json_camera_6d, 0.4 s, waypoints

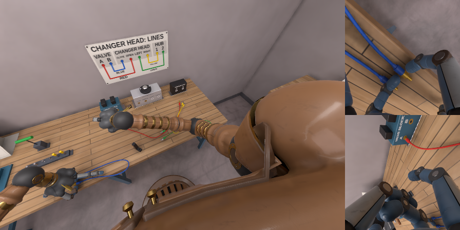R -397 28 698, -67 2 74, -3 100 -5, 0, tips 0 24 140, 30 0 179, 0 -22 101, -30 0 179. L -571 411 689, 0 58 82, 39 75 -53, 22, tips 0 22 163, 146 0 157, 0 -20 161, -146 0 157. Base. Camera 808, 0 -58 -81
{"right": {"position": [-0.397, 0.028, 0.698], "rotation": [0.741, 0.050, 0.669, -0.026, 0.999, -0.046], "gripper": 0.000, "thumb": [0.000, 0.024, 0.140], "index": [0.030, 0.000, 0.179], "middle": [0.000, -0.022, 0.101], "ring": [-0.030, 0.000, 0.179]}, "left": {"position": [-0.571, 0.411, 0.689], "rotation": [0.919, -0.319, 0.232, 0.394, 0.750, -0.530], "gripper": 0.022, "thumb": [0.000, 0.022, 0.163], "index": [0.146, 0.000, 0.157], "middle": [0.000, -0.020, 0.161], "ring": [-0.146, 0.000, 0.157]}, "base": [0.000, 0.000, 0.000]}

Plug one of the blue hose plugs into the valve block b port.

{"right": {"position": [-0.397, 0.028, 0.697], "rotation": [0.741, 0.050, 0.669, -0.026, 0.999, -0.046], "gripper": 0.000, "thumb": [0.000, 0.034, 0.122], "index": [0.030, 0.000, 0.179], "middle": [0.000, -0.024, 0.106], "ring": [-0.030, 0.000, 0.179]}, "left": {"position": [-0.570, 0.417, 0.695], "rotation": [0.919, -0.321, 0.229, 0.395, 0.749, -0.532], "gripper": 0.024, "thumb": [0.000, 0.023, 0.163], "index": [0.146, 0.000, 0.158], "middle": [0.000, -0.023, 0.164], "ring": [-0.146, 0.000, 0.157]}, "base": [0.000, 0.000, 0.000]}
